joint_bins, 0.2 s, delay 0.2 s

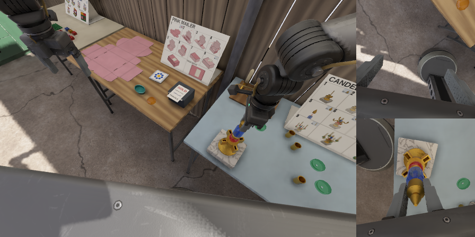R joints 116 27 -118 131 -64 7 -68, 406 -193 243, 0 0 -100, 98 -19 0, 27. L joints -37 134 36 108 -70 29 140, 474 421 364, 0 0 -100, 0 -100 0, 110. Torso joints 763. Base. Camera 120 8 685, 54 7 -84, 12 -99 0

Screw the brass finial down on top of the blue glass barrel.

129 128 127 129 129 128 220 0 128 128 128 128 128 128 128 255 128 128 128 128
